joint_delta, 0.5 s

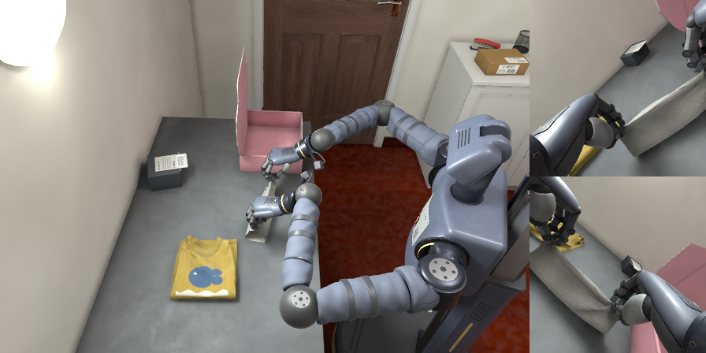R joints 83 44 -81 108 47 -52 49, 612 -80 884, 30 16 -94, 84 43 34, 0, tips 16 44 122, 22 56 125, 4 54 124, -12 51 122, -28 53 109. L joints 85 35 -81 114 40 -92 82, 576 108 886, 22 3 -98, -97 -14 -22, 0, tips 17 -43 123, 22 -57 125, 5 -54 124, -13 -51 122, -27 -54 110. Torso joints 533. Base. Camera 255 853 1879, 27 -66 -70, -92 -39 1

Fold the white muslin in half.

R500508490514485506515501t501512495i499492497m500498499r500500500l500500500 L495499495508490497508500t501488495i499509497m500502499r500500500l500499500 B500500500
